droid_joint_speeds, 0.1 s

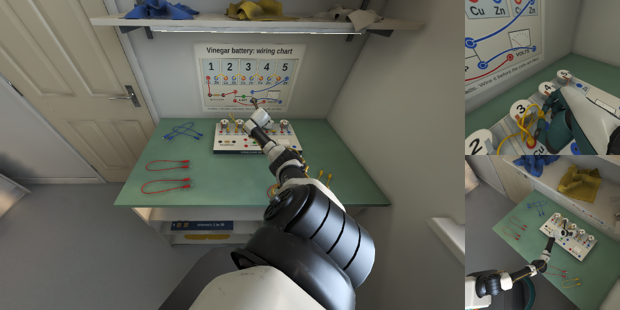R joints 22 51 53 8 -57 111, 426 -786 926, 54 -18 -82, -39 -92 -5, 2, tips 18 34 107, 19 57 108, 6 45 63, -10 43 56, -22 42 51. Torso joints 380. Base. Head -50 45. Camera 52 -70 1484, 44 -54 -72, -77 -64 1

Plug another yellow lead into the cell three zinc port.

[0.05, -0.11, -0.18, -0.30, 0.22, 0.03, 1.00, 0.000, -0.010, 0.000, 0.000, 0.000, 0.000, 0.000, 0.000, 0.000, 0.000, 0.000, 0.000, 0.000, 0.000, 0.000, 0.000, 0.000, 0.000, 0.00, 0.00, 0.00]
